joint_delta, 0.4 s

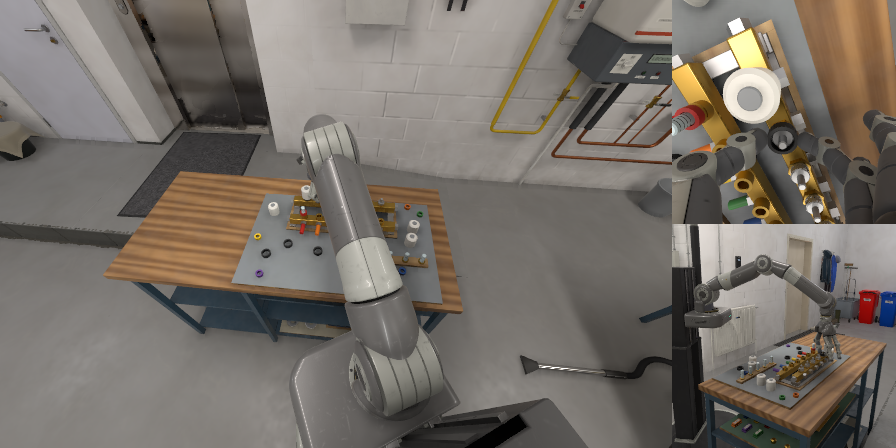R joints 3 58 -13 65 -5 68 18, 753 -114 105, 1 0 -100, 60 -80 0, 32, tips 0 -30 175, 30 95 176, 0 25 177, -30 95 176. Torso joints 837. Base. Head -22 51. Camera 10 128 861, 59 -24 -77, -38 -92 0

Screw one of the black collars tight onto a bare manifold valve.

R553498601494398497097501t500502501i500530481m500504502r500530481 B500500500
